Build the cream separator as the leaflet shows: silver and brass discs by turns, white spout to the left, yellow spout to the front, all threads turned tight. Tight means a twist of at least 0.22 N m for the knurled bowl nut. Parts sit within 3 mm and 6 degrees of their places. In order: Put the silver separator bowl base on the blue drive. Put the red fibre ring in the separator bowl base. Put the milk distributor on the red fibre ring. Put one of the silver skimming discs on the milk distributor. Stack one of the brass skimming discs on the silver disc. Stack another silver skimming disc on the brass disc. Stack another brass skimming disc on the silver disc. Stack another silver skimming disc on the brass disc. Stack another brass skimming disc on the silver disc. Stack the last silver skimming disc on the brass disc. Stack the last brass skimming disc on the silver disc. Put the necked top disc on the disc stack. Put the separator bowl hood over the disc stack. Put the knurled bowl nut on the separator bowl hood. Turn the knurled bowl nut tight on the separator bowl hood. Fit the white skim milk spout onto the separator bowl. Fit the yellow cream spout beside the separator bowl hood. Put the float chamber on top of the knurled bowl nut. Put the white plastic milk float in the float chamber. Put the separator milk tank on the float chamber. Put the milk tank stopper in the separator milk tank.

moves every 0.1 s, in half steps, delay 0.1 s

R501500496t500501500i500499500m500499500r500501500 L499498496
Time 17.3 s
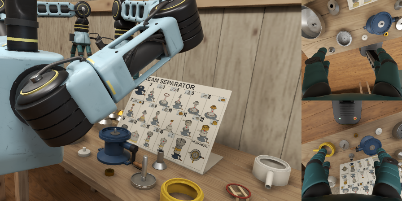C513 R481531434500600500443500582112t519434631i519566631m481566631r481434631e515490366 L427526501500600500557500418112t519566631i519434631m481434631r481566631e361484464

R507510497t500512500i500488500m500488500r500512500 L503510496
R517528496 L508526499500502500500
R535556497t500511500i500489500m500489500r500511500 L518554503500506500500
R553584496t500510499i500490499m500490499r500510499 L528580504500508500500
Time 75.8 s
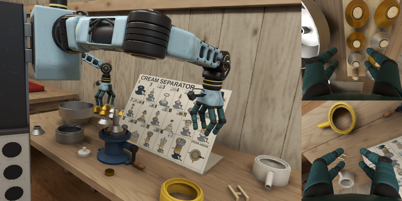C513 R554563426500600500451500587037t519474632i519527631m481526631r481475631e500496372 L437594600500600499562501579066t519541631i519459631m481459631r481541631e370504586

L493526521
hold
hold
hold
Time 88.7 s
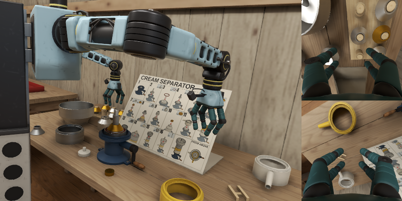C513 R554563426500600500451499587037t519474632i519527631m481526631r481475631e500496372 L454588584500600499565501576066t519541631i519459631m481458631r481541631e381508588

L489564551502490500500
L493544523
L497522508
L498510502502498498500
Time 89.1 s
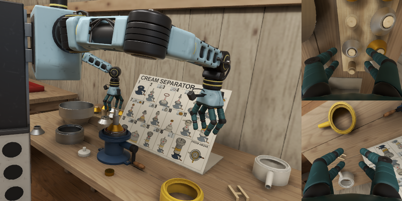C513 R554563426500600500451500587037t519474632i519527631m481526631r481475631e500496372 L452598593499600499561501579066t519541631i519459631m481458631r481541631e382511588

hold
hold
hold
hold
hold
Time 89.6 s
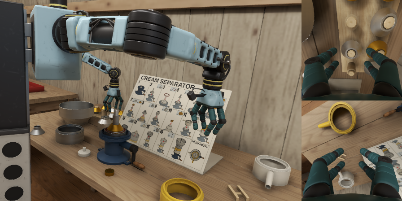C513 R554563426500600500451500587037t519474632i519527631m481526631r481475631e500496372 L452599593500600500561500580066t519541631i519459631m481458631r481541631e382511588

L500498498
hold
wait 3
L498520498e512500502
L498540498e520508501
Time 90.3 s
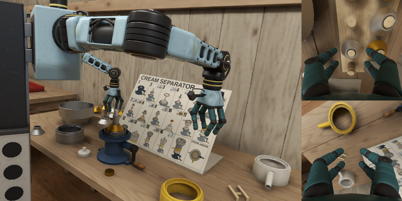C513 R554563426500600500451500587037t519474632i519527631m481526631r481475631e500496372 L452599593500600500561500579066t519541631i519459631m481458631r481541631e382512588

L500558498e525520498
L500564500
L498550500
L498532500
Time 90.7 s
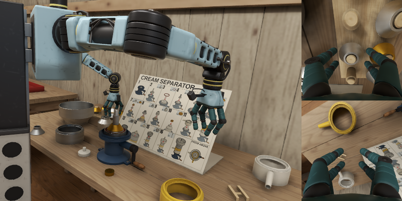C513 R554563426500600500451500587037t519474632i519527631m481526631r481475631e500496372 L452607593500600500561500580066t519541631i519459631m481458631r481541631e386514588

hold
hold
hold
hold
hold
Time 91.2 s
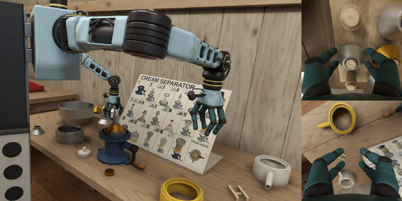C513 R554563426500600500451500587037t519474632i519527631m481526631r481475631e500496372 L452611593500600500561500580066t519541631i519459631m481458631r481541631e387516587

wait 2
L498500498500498500500t500490500i500511500m500511500r500490500
Lt500497500i500505500m500505500r500495500
Lt500497500i500504500r500496500
L498498500500498500500t500498500i500502500m500502500r500498500
Lt500493499i500509499m500509499r500491499
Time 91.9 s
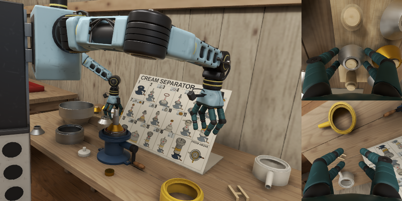C513 R554563426500600500451500587037t519474632i519527631m481526631r481475631e500496372 L452611592500600500560500580058t519537631i519463631m481463631r481537631e387516587

Lt500489498i500516498m500516498r500484498
Lt500488498i500518497m500519497r500482497
L498496500
L498480500500502500500
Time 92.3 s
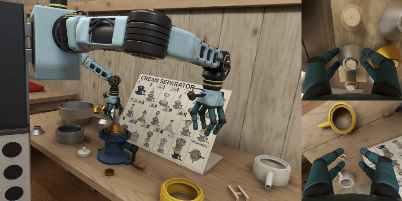C513 R554563426500600500451500587037t519474632i519527631m481526631r481475631e500496372 L452611592500600500559500580053t519534631i519465631m481464631r481535631e387516587

L498460498
L499440496500504500500
L500426488500506500500
L505412462500508500500
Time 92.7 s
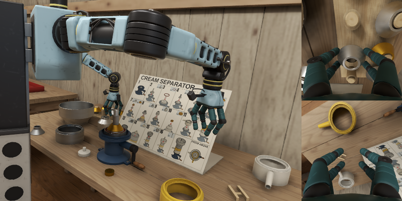C513 R554563426500600500451500587037t519474632i519527631m481526631r481475631e500496372 L452606592500600500560500580053t519534631i519465631m481464631r481535631e385514588

L510404431498512500500
L517404395498516500500
L521410368498520502500
L524418350500520502500
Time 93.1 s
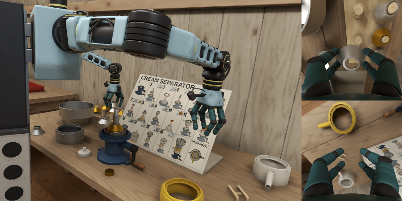C513 R554563426500600500451500587037t519474632i519527631m481526631r481475631e500496372 L454591583501600500565499576053t519534631i519465631m481465631r481535631e382509588

L525428340500520502500e560502505
L526434336500520500500
L526440332498520500500
L527444330498522500500
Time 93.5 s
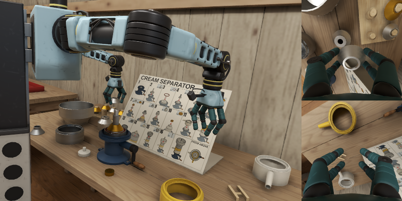C513 R554563426500600500451500587037t519474632i519527631m481526631r481475631e500496372 L459578555500600501574499567053t519534631i519465631m481465631r481535631e389509589

L525448330498522502500
L527450330498522502500
L527452330498520500500
L525454328498520500500e654508425
